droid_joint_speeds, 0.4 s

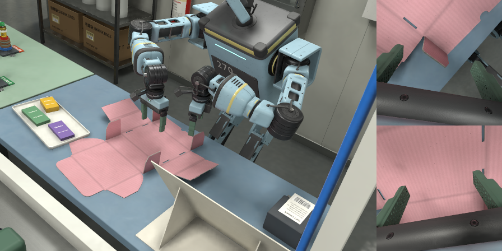R joints 117 14 -95 83 92 -84 68, 532 -25 76, -1 2 -100, 1 -100 -2, 96. L joints 107 34 -76 112 90 -97 16, 439 113 114, -6 -8 -100, -87 -48 9, 102. Torso joints 400. Base. Camera 1375 912 933, -62 -55 -56, -72 68 12

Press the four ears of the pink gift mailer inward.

[-0.08, -0.07, -0.12, -0.11, -0.05, 0.11, -0.04, 0.13, 0.02, 0.01, -0.09, 0.05, -0.16, -0.05, -0.66, 0.00, -0.001, 0.000, 0.000, 0.000]
